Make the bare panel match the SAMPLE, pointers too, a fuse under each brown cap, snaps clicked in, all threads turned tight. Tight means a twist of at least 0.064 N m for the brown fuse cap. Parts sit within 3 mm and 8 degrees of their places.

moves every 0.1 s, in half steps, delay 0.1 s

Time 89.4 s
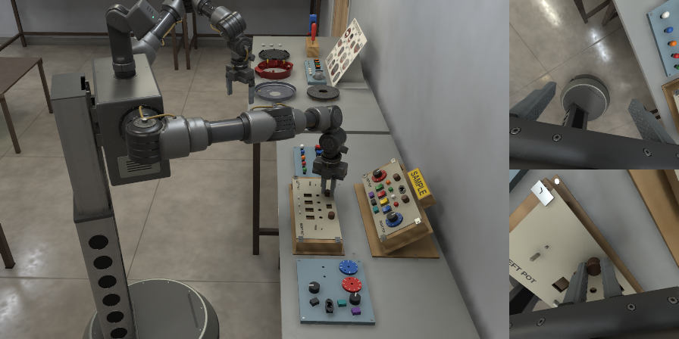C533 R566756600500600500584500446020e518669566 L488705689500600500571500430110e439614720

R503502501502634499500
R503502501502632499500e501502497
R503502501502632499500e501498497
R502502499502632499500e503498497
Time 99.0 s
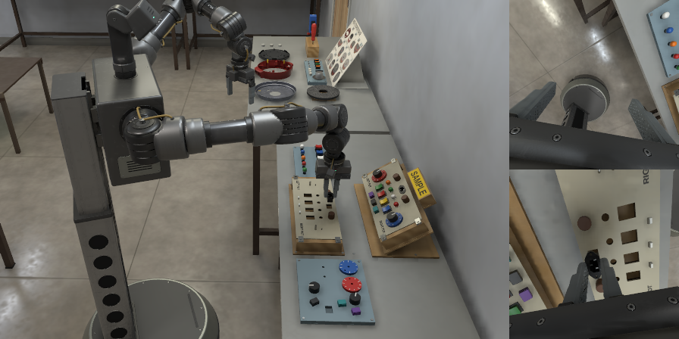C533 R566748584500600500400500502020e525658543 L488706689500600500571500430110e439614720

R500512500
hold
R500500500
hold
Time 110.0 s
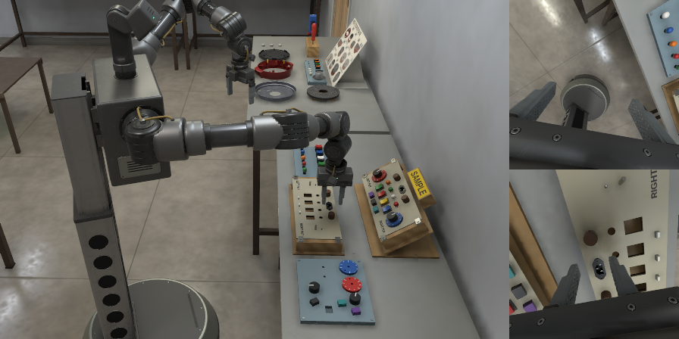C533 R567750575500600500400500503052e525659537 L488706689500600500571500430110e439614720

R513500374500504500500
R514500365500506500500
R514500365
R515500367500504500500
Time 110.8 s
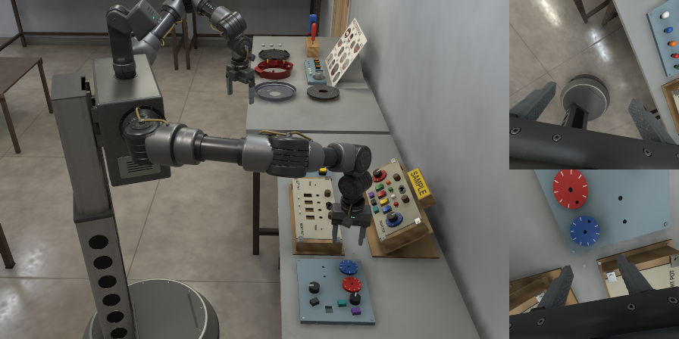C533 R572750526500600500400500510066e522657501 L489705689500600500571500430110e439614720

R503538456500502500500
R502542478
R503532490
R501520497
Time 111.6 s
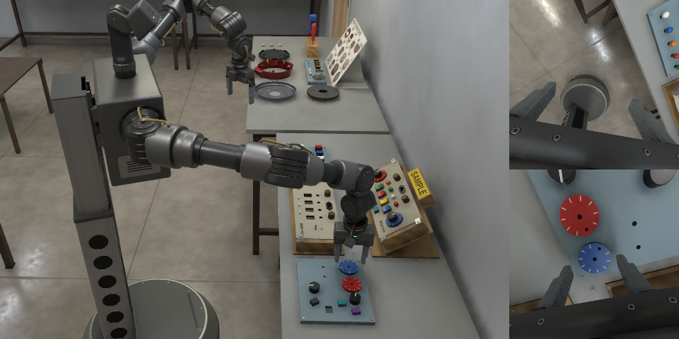C533 R573759518500600500401500511066e521662498 L488705689500600500571500430110e439614720

R500502500
R500508500
R498516501
R498522501
R498526501
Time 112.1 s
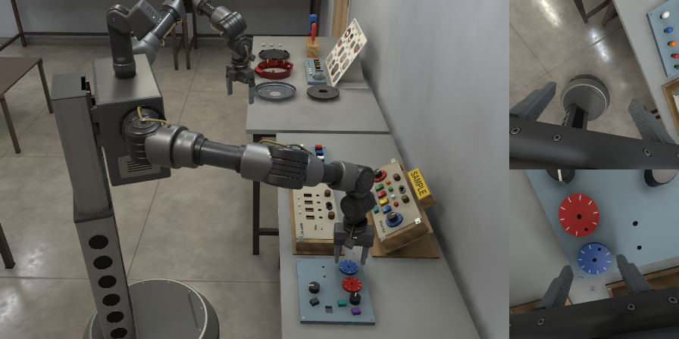C533 R573760518500600500401500511066e521663498 L488705689500600500571500430110e439614720

R498526501
R500520500
R500512500
hold
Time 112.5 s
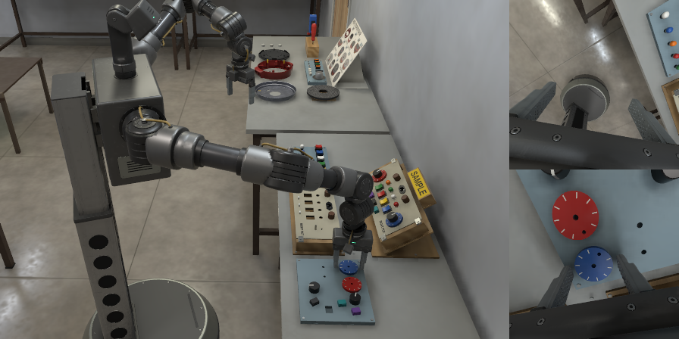C533 R573765518500600500401500511066e521666499 L489706689500600500571500430110e439614720

hold
R500500500500500500486
R500500500
hold
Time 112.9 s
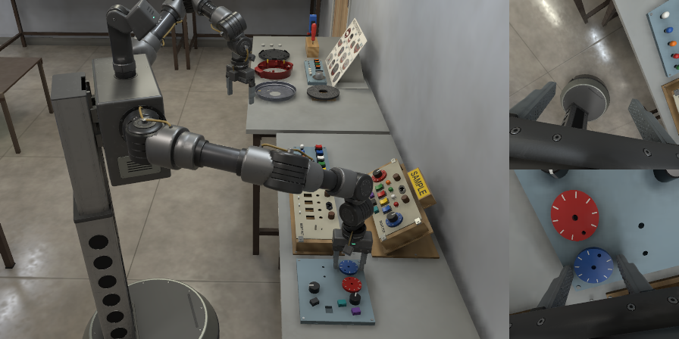C533 R573766518500600500401500511063e521667499 L488705689500600500571500430110e439614720

hold
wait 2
R500488500
R500474500
R499450503500496500500
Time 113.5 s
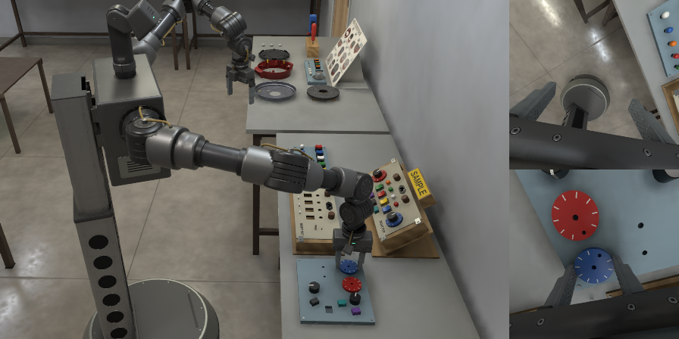C533 R573765518500600500401500511054e521666499 L489706689500600500571500430110e439614720

R496434506500490500500
R490428514500474500500
R483440523498456501500
R476462539498432501500
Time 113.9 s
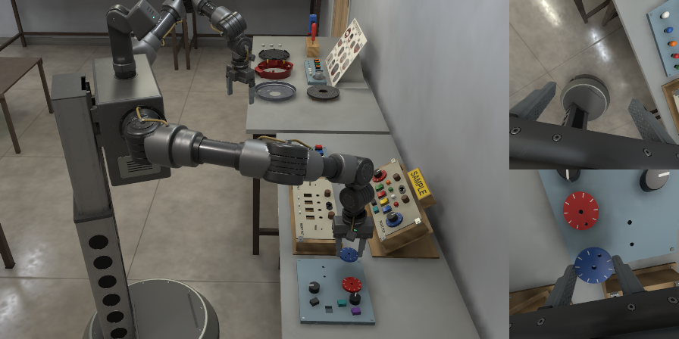C533 R572753520500600500400500499054e520659496 L488705689500600500571500430110e439614720

R471482549498412501500
R466494557500396500500
R463498561500388500500
R461500561501386502500e504492516
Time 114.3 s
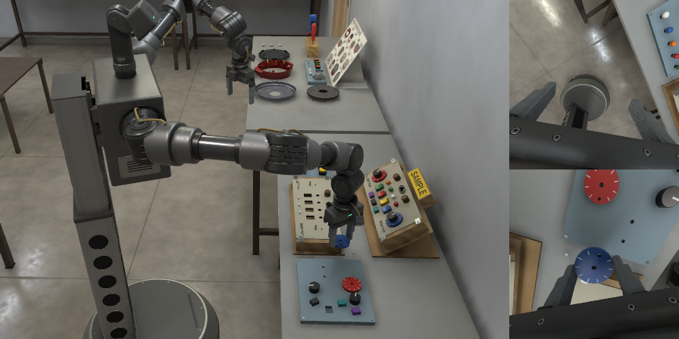C533 R566749530501600500419500441054e520653497 L489706689500600500571500430110e439614720

R460500564501384502500e506496521
R462500563500384500500e506492523
R463498563500384500500e507482530
R464500558500392500500
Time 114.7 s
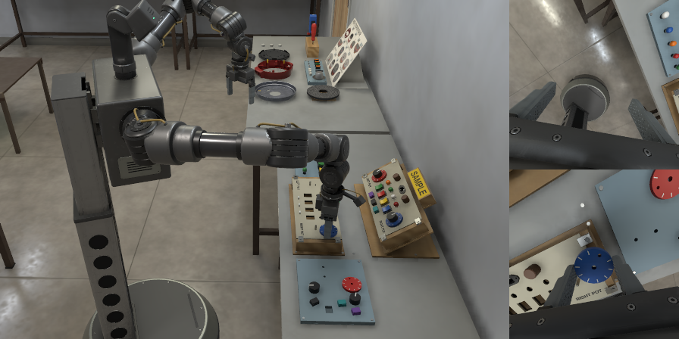C533 R558749542500600500486500401054e521651501 L489705689500600500571500430110e439614720

R468500552500404500500e506498523
R473502542500422500500
R481504528500444500500
R489508517500466500500
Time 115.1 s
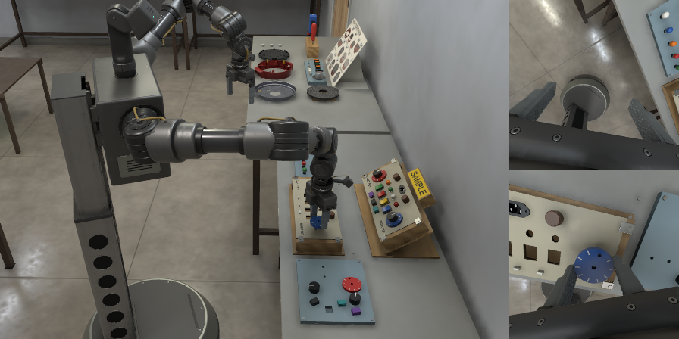C533 R552749552500600500546500411054e522649507 L488705689500600500571500430110e439614720

R495510508500484500500
R497510503
hold
hold
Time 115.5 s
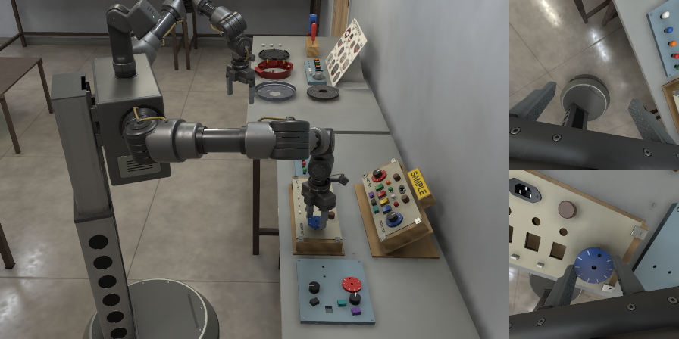C533 R551751553500600500556500417054e523650509 L488706689500600500571500430110e439614720

hold
R500500500
R499504498
R499508498
R499510498
R500508500
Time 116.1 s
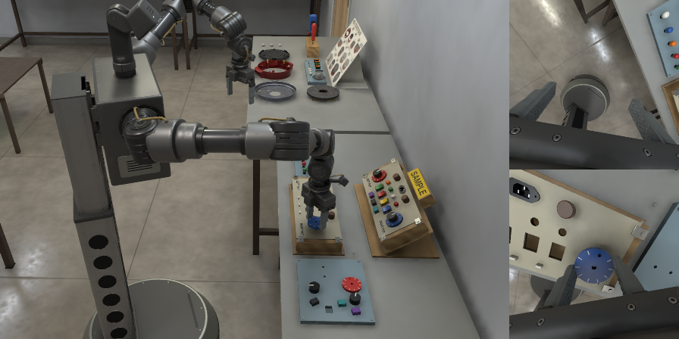C533 R551752553500600500555500417054e523650508 L488706689500600500571500430110e439614720

R500508500
R500508500
R500510500
R500512500
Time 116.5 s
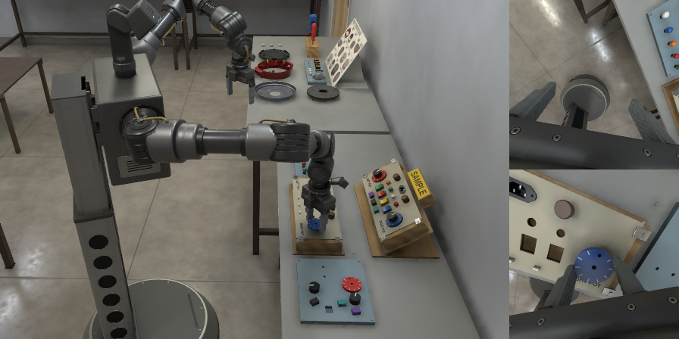C533 R551754553500600500555500417054e523652509 L488705689500600500571500430110e439614720

R500512500
R500512500
R498512501
R498510501
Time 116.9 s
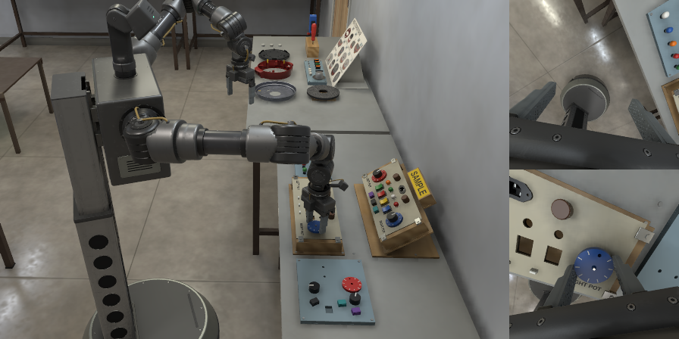C533 R551756553500600500555500417054e523653509 L489705689500600500571500430110e439614720

R500506500
R500504500
R500502500
hold
hold
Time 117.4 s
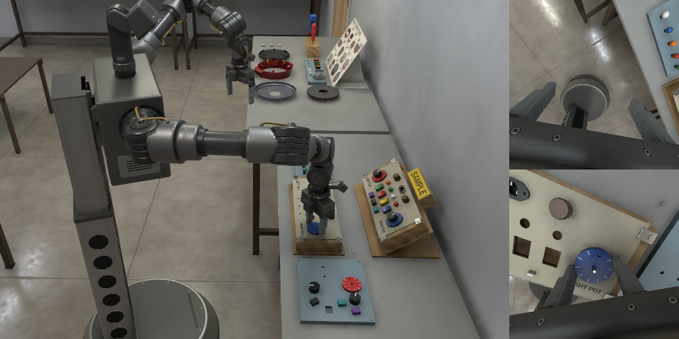C533 R551757553500600500555500417054e524654509 L488705689500600500571500430110e439614720

R500502500500500500508
hold
hold
hold
R500494500
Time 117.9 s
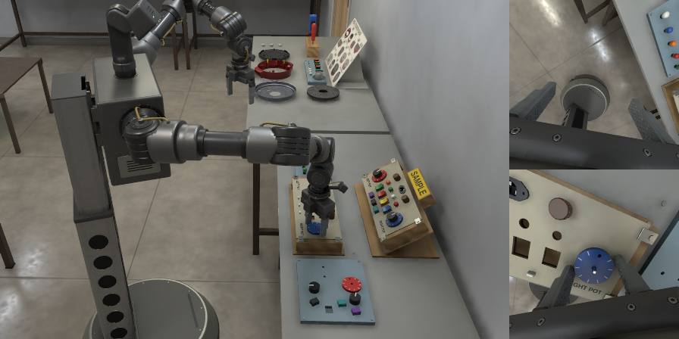C533 R551758553500600500555500417062e524655509 L489706689500600500571500430110e439614720

R500484500
R499470496
R497460492
R496462478500498500479
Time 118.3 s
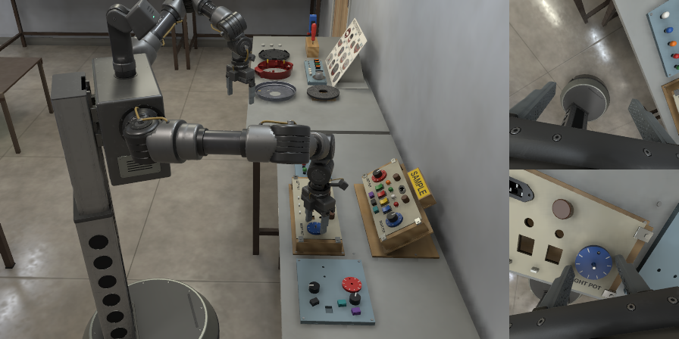C533 R551754553500600500555500417062e523653509 L489706689500600500571500430110e439614720

R496476459
R494490432500496500500
R492498405500496500500e473508414
R488500381500496500500
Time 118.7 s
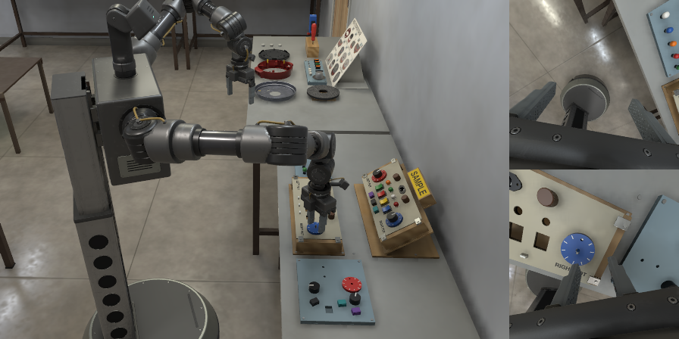C533 R550749543501600500557500418041e521649501 L488706689500600500571500430110e439614720

R484502365501494502500
R485500363500494500500e445520392
R485500363500494500500
R487504377500494500500
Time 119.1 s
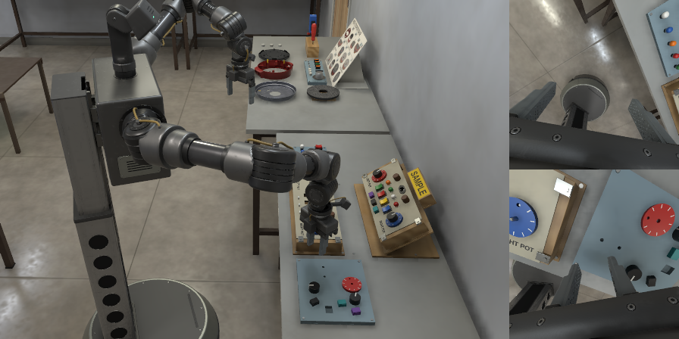C533 R547749517500600500560500420041e512652480 L488705689500600500571500430110e439614720

R490512397
R494524426498498501500
R495538453498498501500
R497542474
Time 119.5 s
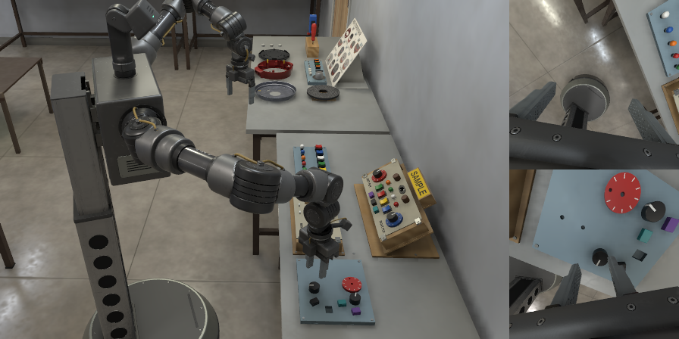C533 R545753499500600500562500421041e502655466 L488705689500600500571500430110e439614720

R500534489e499528496
R501520497e500522500
hold
hold
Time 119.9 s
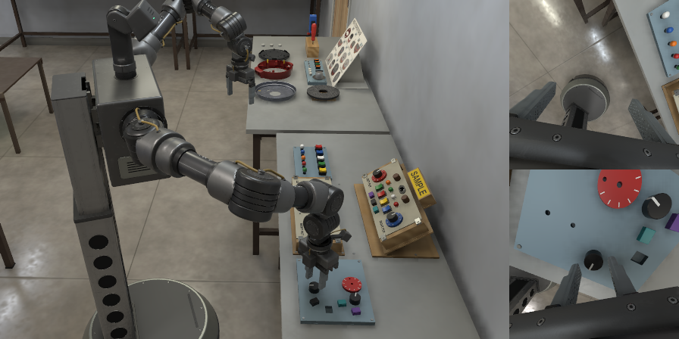C533 R545759496500600500562500422041e502660465 L489706689500600500571500430110e439614720

hold
hold
R498506501
R498512501
R496522500
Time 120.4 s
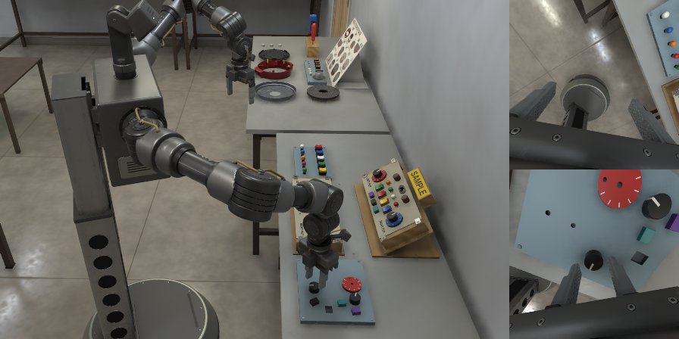C533 R545759496500600500562500422041e502660465 L488705689500600500571500430110e439614720

R497528499
R497526499
R500518500
R500510500
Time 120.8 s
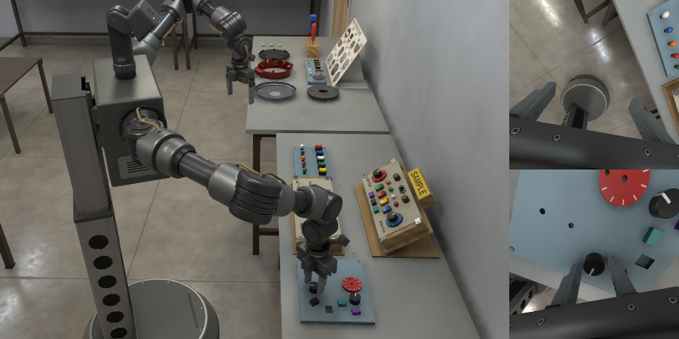C533 R545764496500600500562500422041e502662466 L488705689500600500571500430110e439614720

hold
hold
R498498501500500500460
hold
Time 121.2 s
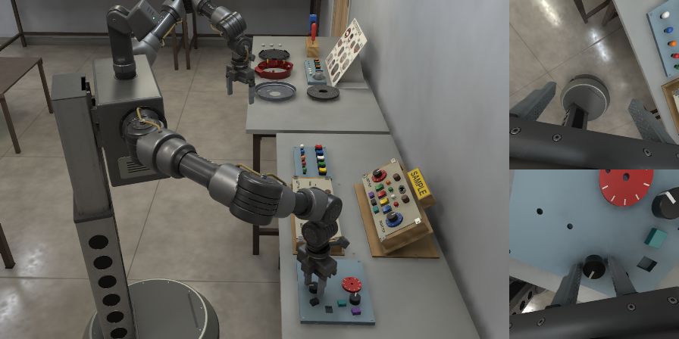C533 R545765496500600500562500422041e503663466 L488705689500600500571500430110e439614720

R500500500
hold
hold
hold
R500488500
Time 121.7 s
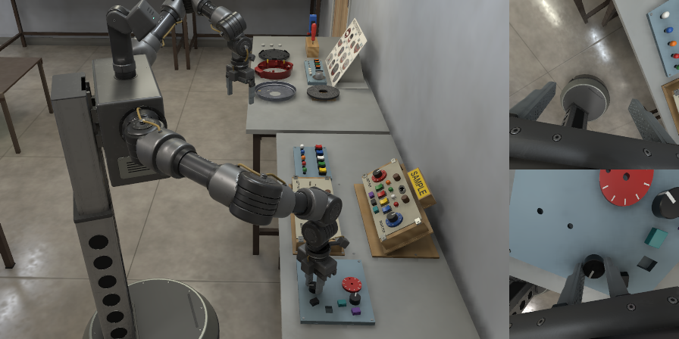C533 R544765496500600500562500422030e503663466 L488705689500600500571500430110e439614720

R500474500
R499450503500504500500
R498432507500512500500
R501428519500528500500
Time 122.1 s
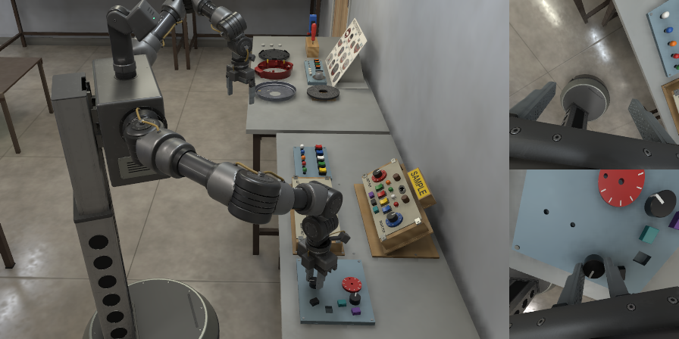C533 R544759496500600500561500421030e501661465 L489706689500600500571500430110e439614720

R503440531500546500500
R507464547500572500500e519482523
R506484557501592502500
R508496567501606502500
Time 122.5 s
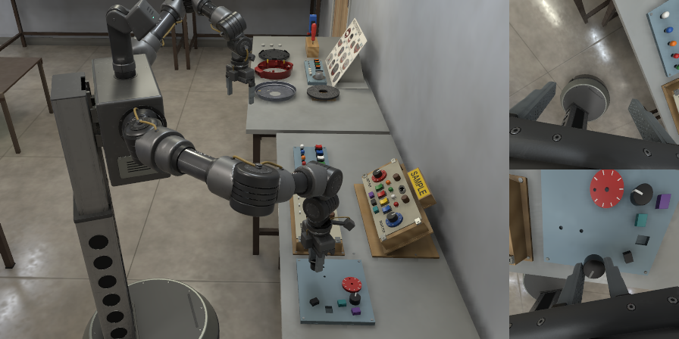C533 R545748503500600500527500404030e502656466 L488705689500600500571500430110e439614720

R507500572500612500500
R509498576500618500500e534504547
R508498574500620500500e535490553
R508500574500620500500e533492556
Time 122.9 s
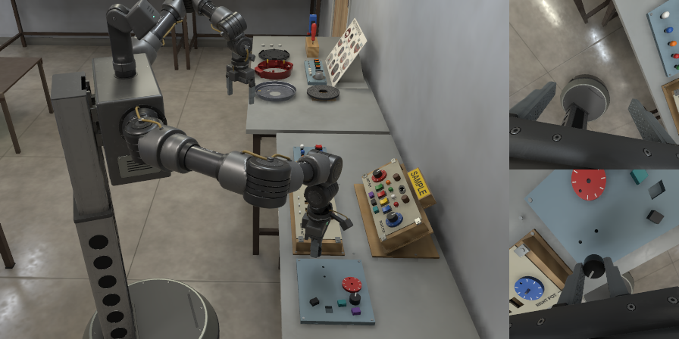C533 R547748518500600500453500412030e509657474 L488706689500600500571500430110e439614720

R509498576500620500500e533492554
R507500576502620499500e530496559
R509500576502620499500e529498555
R506502573501618502500e527496562
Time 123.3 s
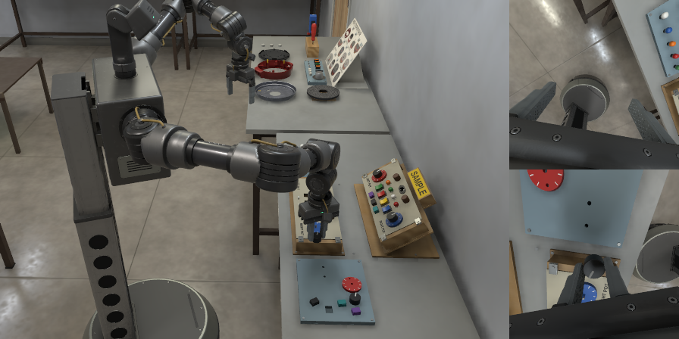C533 R549748532500600500404500474030e515655486 L489706689500600500571500430110e439614720

R508496574501618502500e525496563
R506502568500612500500e522504558
R506498564502602499500e517496551
R505500549500582500500e514498544
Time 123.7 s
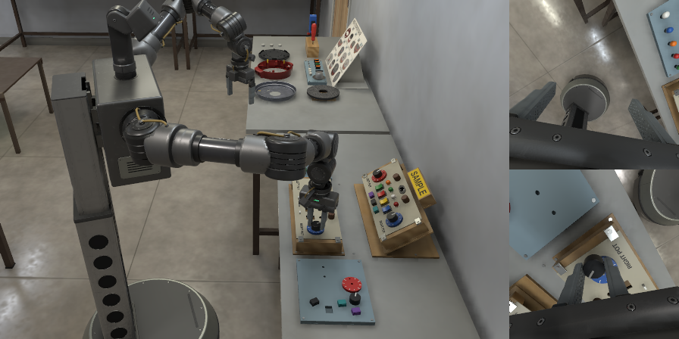C533 R550748547500600500413500549030e520655497 L489705689500600500571500430110e439614720

R504502535500560500500e510502533
R502508523500536500500
R502514510500518500500
hold
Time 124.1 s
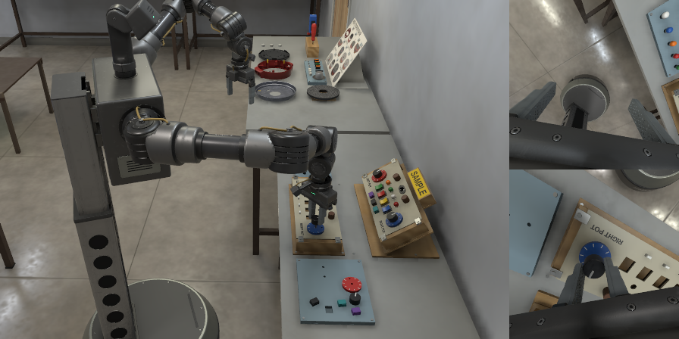C533 R551749553500600500436500577030e523656505 L489706689500600500571500430110e439614720

hold
hold
R498500501
R500504500
R500506500
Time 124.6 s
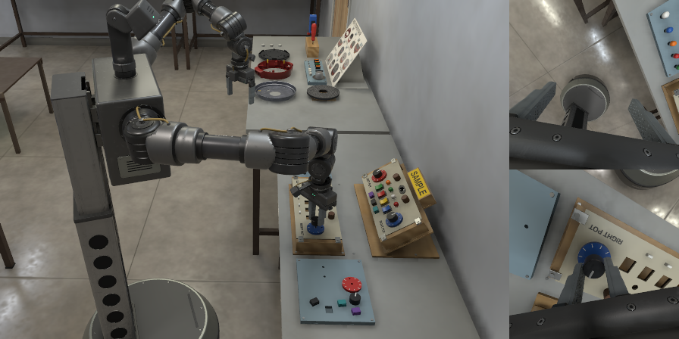C533 R551750553500600500437500578030e523657505 L488706689500600500571500430110e439614720

R500508500
R500508500
R500510500
R500508500
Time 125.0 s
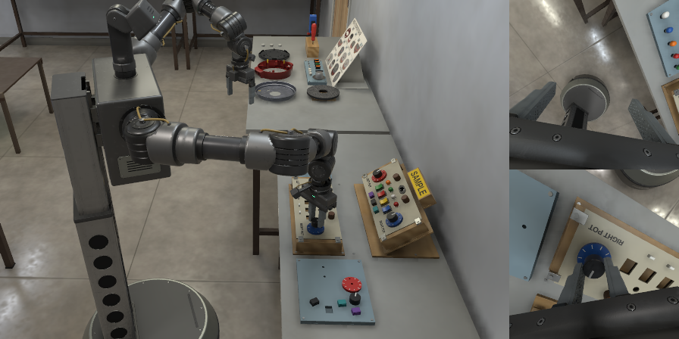C533 R551752553500600500437500578030e523658505 L488705689500600500571500430110e439614720

R500510500
R500510500
R500508500
R500504500
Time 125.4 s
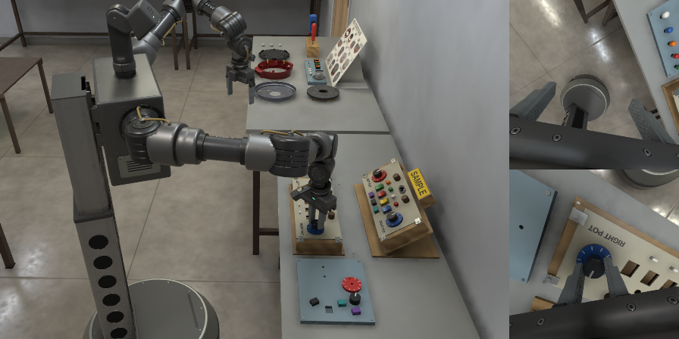C533 R551754553500600500437500578030e523659506 L489706689500600500571500430110e439614720

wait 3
R498508501
R498516501
R499522498
R499528498
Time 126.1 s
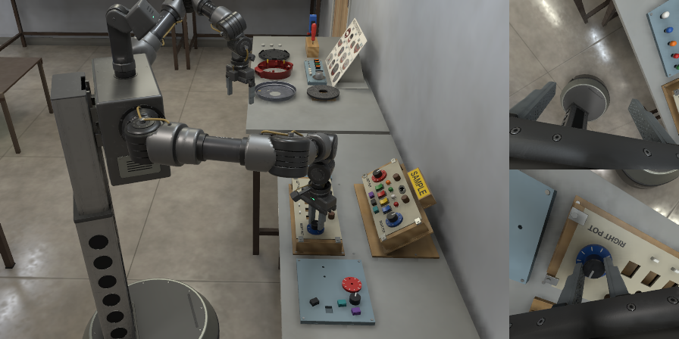C533 R551754553500600500438500578030e523659506 L488705689500600500571500430110e439614720

R499528498
R498528501
R498524501
R498516501
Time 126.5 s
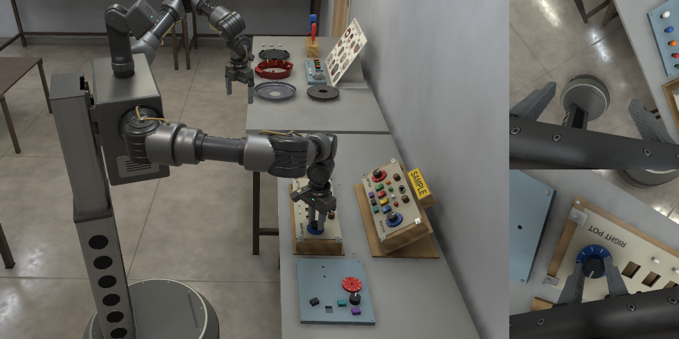C533 R551755553501600500438501578030e523660506 L488705689500600500571500430110e439614720

R497506499
R497498499
R498496501
hold
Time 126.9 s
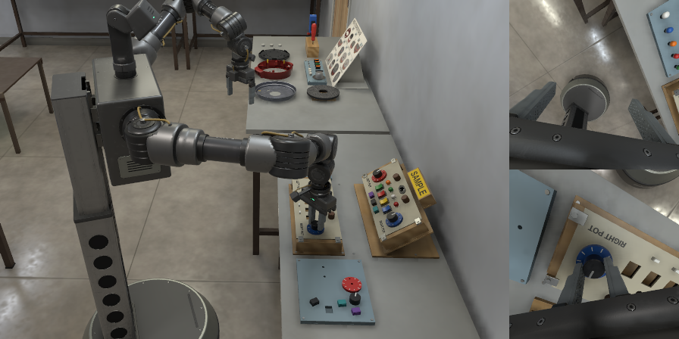C533 R551755553500600500438500578030e523660506 L489706689500600500571500430110e439614720

R498494501
R498494501501500502500
hold
hold
R498498501500500500500
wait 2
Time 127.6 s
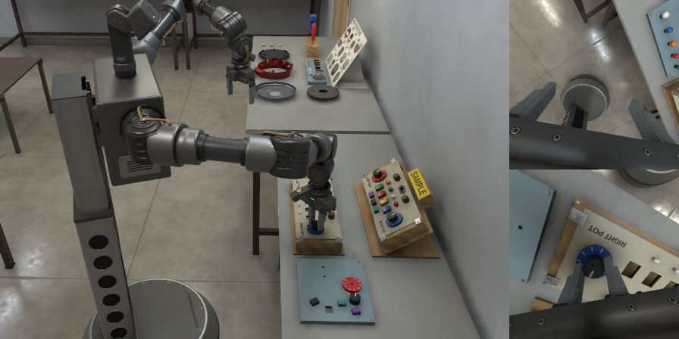C533 R551755553501600499438501578030e523660506 L489705689500600500571500430110e439614720

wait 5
R500500500500500500510
R500500500500500500508
hold
R498492501
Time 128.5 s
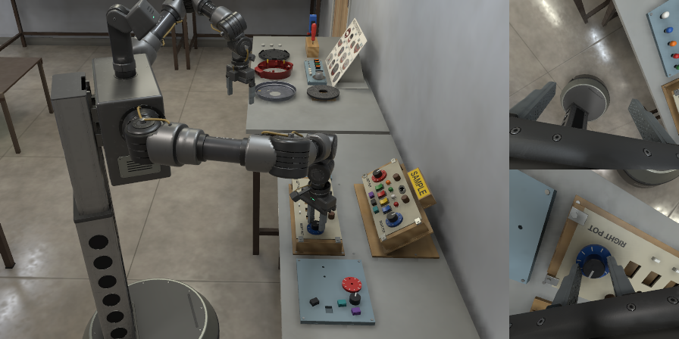C533 R551754553501600499438501578040e523660506 L488705689500600500571500430110e439614720

R497480499501500502500
R499474498503498501500
R500476496501494502500
R506484487500480500500
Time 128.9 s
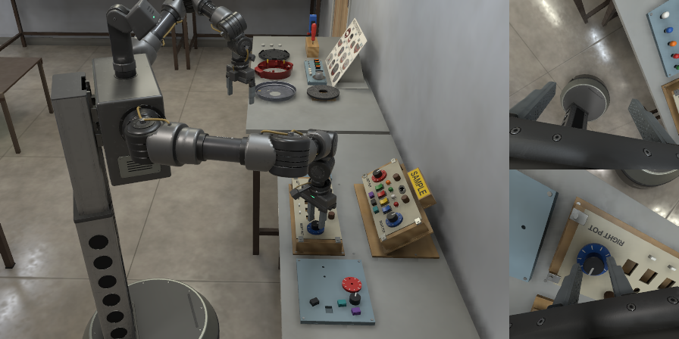C533 R551752553500600500437500578038e523658505 L489706689500600500571500430110e439614720

R511494477500464500528
R515500465500442500500
R519500453500424500500
R522500445500408500500e491478476
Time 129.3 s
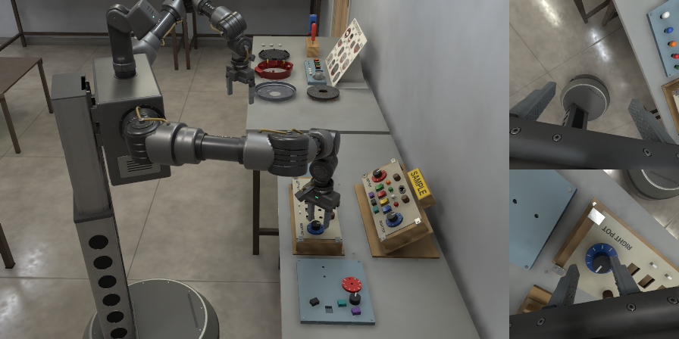C533 R553750549500600500421500562055e522656502 L488706689500600500571500430110e439614720

R526500437499398498500
R527498435499390498500
R526498433500388500500
R526500433500388500500e490496472
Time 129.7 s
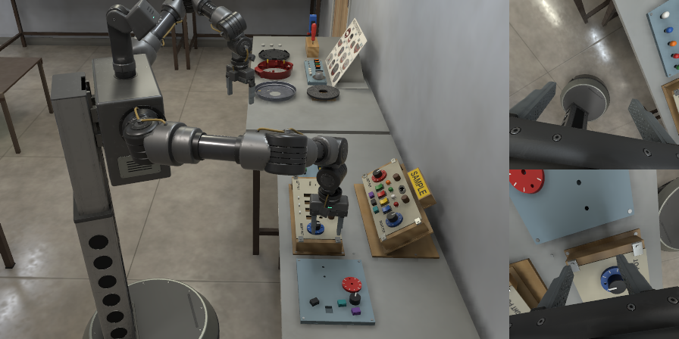C533 R558750537500600500400500499066e520653497 L488706689500600500571500430110e439614720

R527500435500390500500e490506472
R527500435499390498500e490508474
R527500435499388498500e491510476
R526500433499388498500e492512479
